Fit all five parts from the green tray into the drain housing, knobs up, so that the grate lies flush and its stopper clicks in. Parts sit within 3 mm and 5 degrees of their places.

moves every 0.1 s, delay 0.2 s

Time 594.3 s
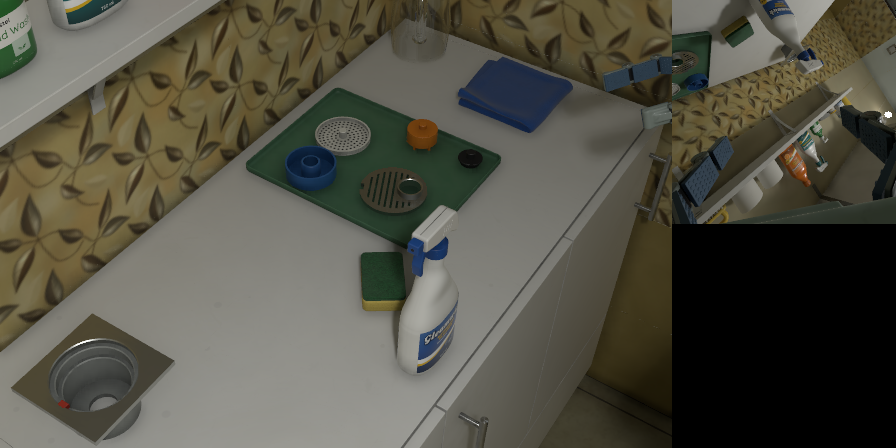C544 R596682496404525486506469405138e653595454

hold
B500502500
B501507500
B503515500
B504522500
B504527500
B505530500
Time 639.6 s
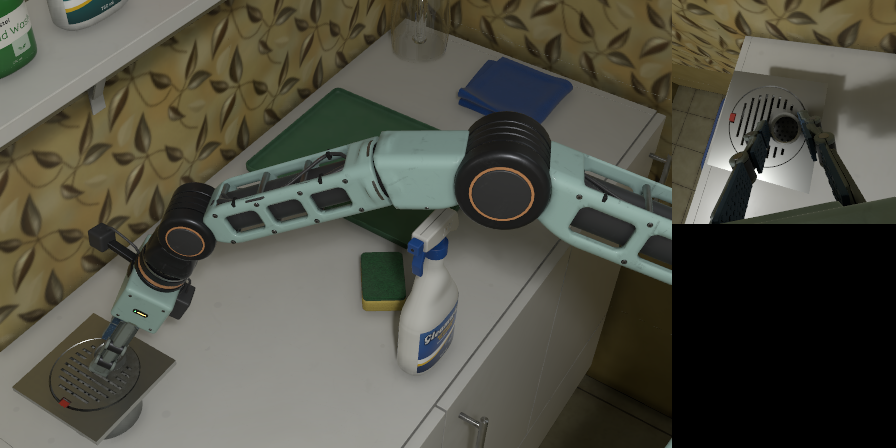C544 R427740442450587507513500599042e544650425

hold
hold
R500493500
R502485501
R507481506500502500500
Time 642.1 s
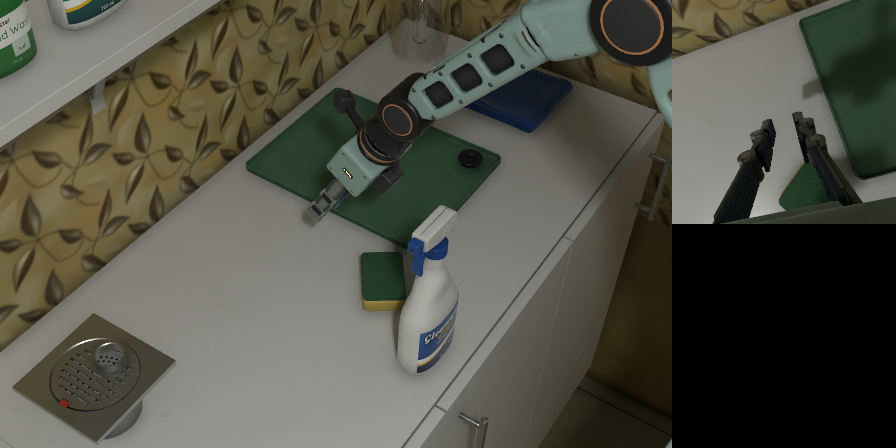C544 R501736508461587532564500577028e578616445

R540503536500508499500
R539503536500509500500
R539504537500509500500
R539504536500509500500
R540504536500509499500
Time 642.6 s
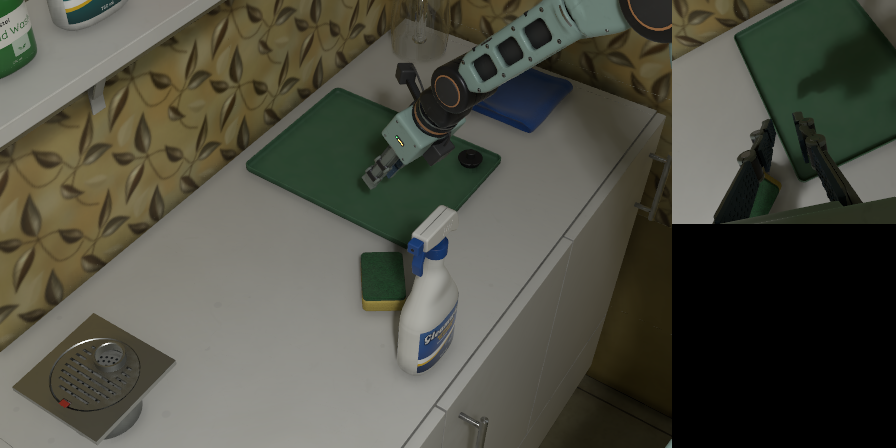C544 R523738528467587538576501566028e587616453

R540503536500509499500
R539503536500509500500
R540505536501509500500
R539507535501508500500
R534509532500507500500
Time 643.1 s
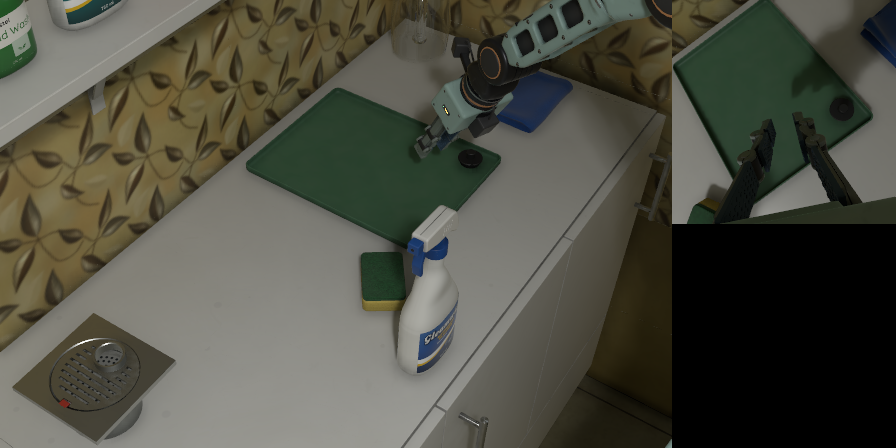C544 R545740547474587542585500552028e596619462

R530512528500507500500
R521514519500505500500
R511513509501503500500
R505507503
R501502501
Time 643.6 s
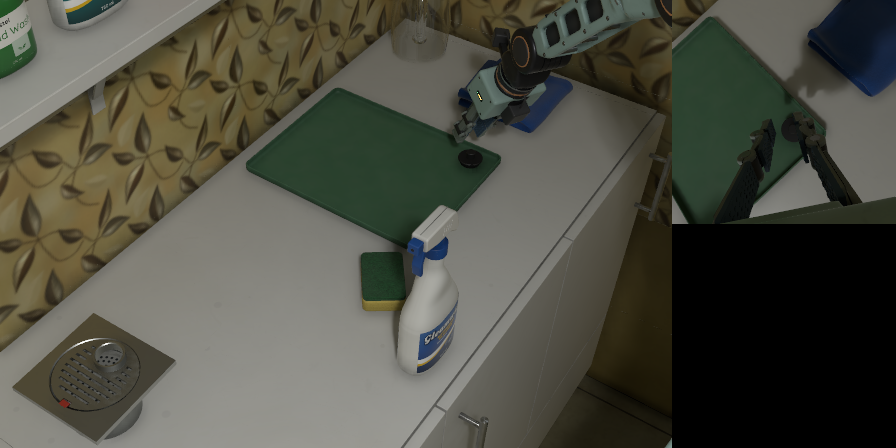C544 R561746562479587545591500542028e602626471

hold
hold
R501505499
R502511498
R502515499
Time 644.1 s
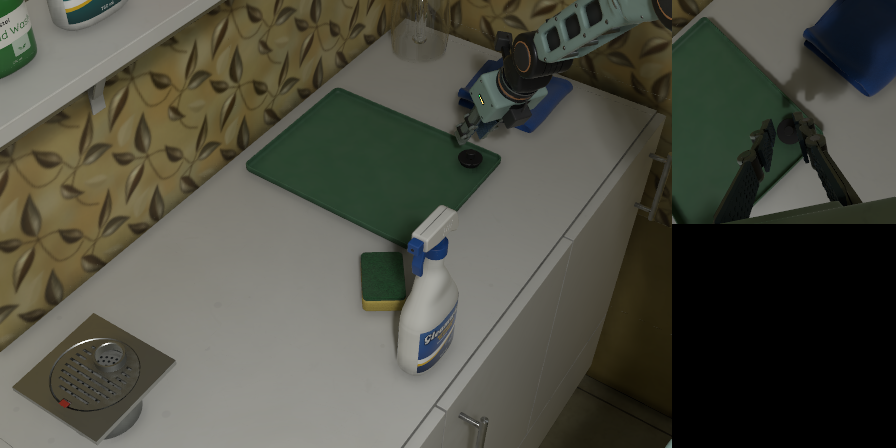C544 R561747562479586546591500541028e602627472

R501515500
R500513500
R500510499
R500505500
hold
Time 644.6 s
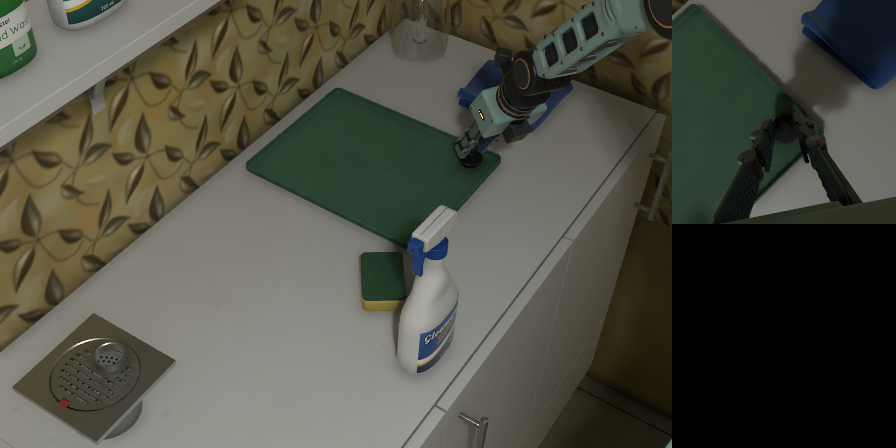C544 R562755562479587546591500541028e601631474

hold
R500500500500500500472
hold
hold
hold
hold
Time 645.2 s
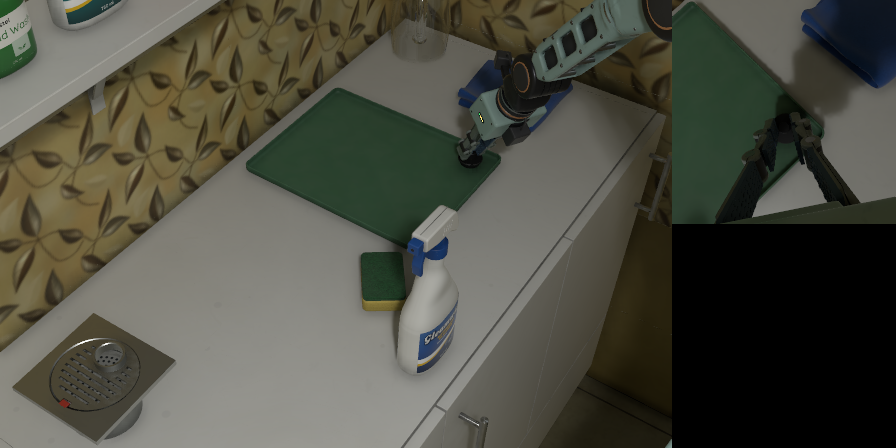C544 R562755562479586546591500541016e601631475

hold
hold
hold
R500491500
R500481499
R497469497500499500500
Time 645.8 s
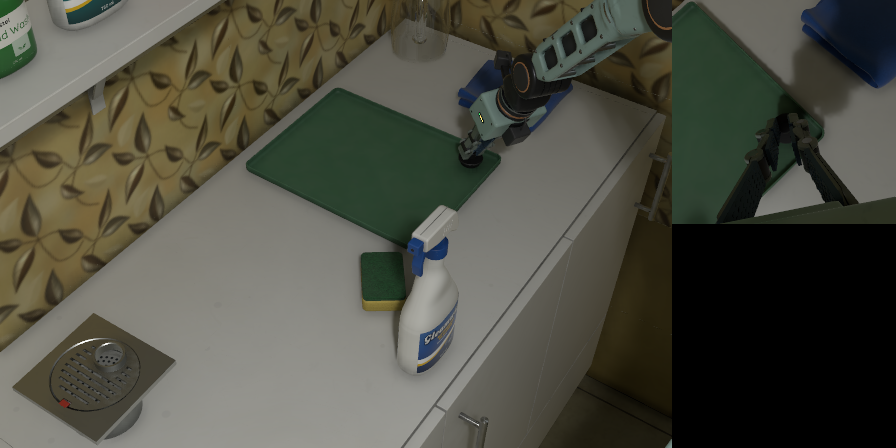C544 R562754562479586546591500541015e601631474

R492463493499498500500
R483460486499496500500
R474463479500494499500
R467471473500493499500
R461479468500492500500
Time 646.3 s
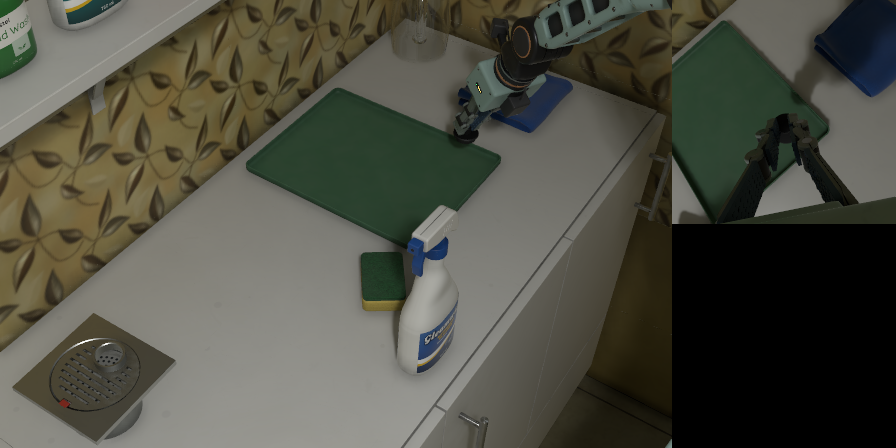C544 R557737557477587544589500545015e603621467

R460486466500491500500
R458490465500490500500
R457493464499490500500
R458494465499491500500
R459494464500491500500
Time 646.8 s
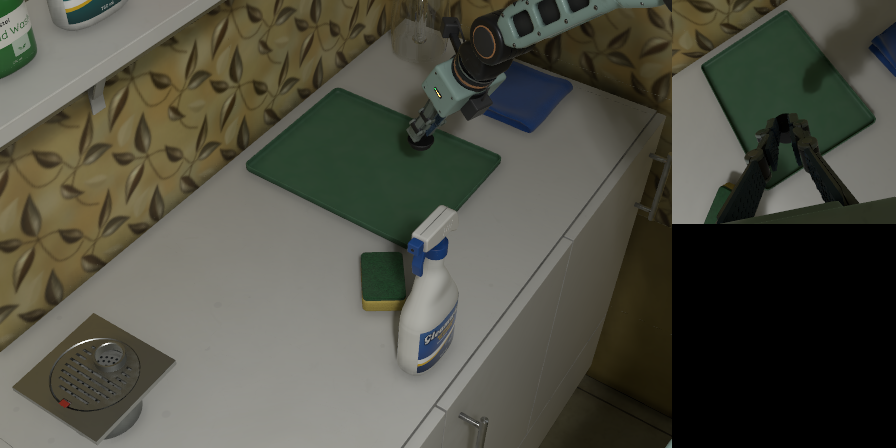C544 R535727539471587541580500559015e596613456

R458494464500490500500
R458495464500490501500
R459496465499491501500
R458496463499491500500
R459497463500491500500
